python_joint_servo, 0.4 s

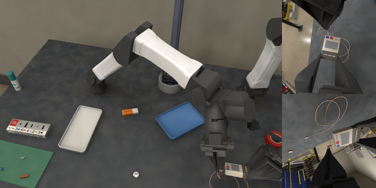R joints 58 40 60 44 123 59, 414 142 114, 72 12 -68, 10 96 27, 1. L joints -10 3 119 36 56 68, 410 231 108, 41 -49 -76, -81 18 -55, 45. Camera 736 -37 757, -66 -8 -75, -12 99 0
right.servo_j([1.004, 0.706, 1.048, 0.764, 2.149, 1.027])
right.gripper.move(0.001)
left.servo_j([-0.176, 0.050, 2.070, 0.624, 0.977, 1.182])
left.gripper.move(0.045)

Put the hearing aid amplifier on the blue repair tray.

right.servo_j([1.004, 0.706, 1.048, 0.635, 2.114, 0.909])
right.gripper.move(0.000)
left.servo_j([-0.274, 0.050, 2.070, 0.624, 0.907, 1.159])
left.gripper.move(0.035)
